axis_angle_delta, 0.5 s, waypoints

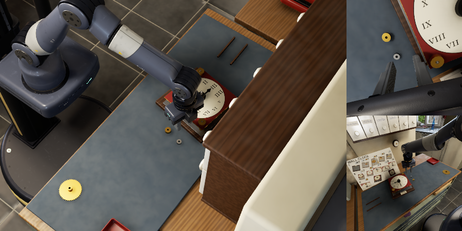R 583 85 100, 1 0 -100, 32 95 0, 33. Base. Camera 991 -561 1478, -28 41 -87, 81 59 1

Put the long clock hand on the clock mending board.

position: -1.6 10.9 3.3; rotation: 0.03 0.01 1.00 8.0
base: 0.0 0.0 0.0
